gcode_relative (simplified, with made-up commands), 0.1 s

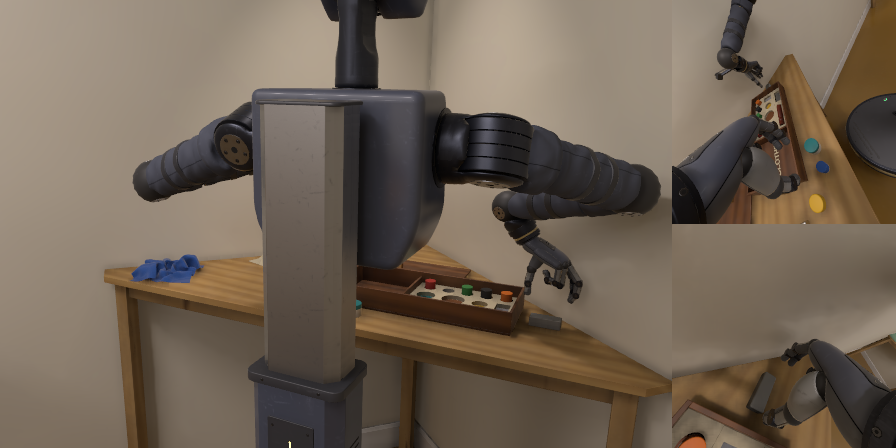R 513 -288 83, 0 0 -100, 0 -100 0, 80, tips 15 -1 125, 24 94 126, 7 94 125, -9 40 66, -21 39 59. L 367 215 193, 0 0 -100, -18 98 0, 46, tips 15 -16 124, 23 -77 126, 6 -77 125, -10 -40 66, -21 -39 60. Base. Camera -849 -402 550, 87 42 -24, 44 -90 1

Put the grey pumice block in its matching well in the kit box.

T1 G91 G1 X0.1 Y0.1 Z-1.6 A0.0 B0.0 C0.0 S79.7
T2 G91 G1 X0.0 Y0.0 Z0.0 A0.0 B0.0 C0.0 S45.7
